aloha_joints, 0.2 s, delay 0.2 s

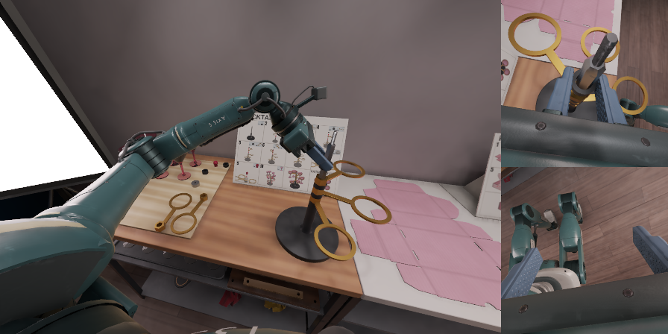R joints 145 72 -97 139 -43 106 -107, 216 -250 306, 0 0 -100, 0 -100 0, 110. L joints 81 36 -60 99 -79 68 -18, 494 19 279, 15 -73 -66, -98 -20 0, 27. Torso joints 330. Base. Head 25 34. Camera 109 38 496, 75 35 -56, 43 -90 0
[1.409, 0.631, -1.055, 1.728, -1.386, 1.194, -0.311, 0.24, 2.537, 1.255, -1.693, 2.422, -0.756, 1.848, -1.874, 1.00, 0.330, 0.000, 0.000, 0.000, 0.440, 0.600]

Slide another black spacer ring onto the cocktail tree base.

[1.359, 0.655, -1.097, 1.754, -1.412, 1.131, -0.338, 0.00, 2.535, 1.255, -1.694, 2.423, -0.758, 1.846, -1.874, 1.00, 0.330, 0.000, 0.000, 0.000, 0.440, 0.600]
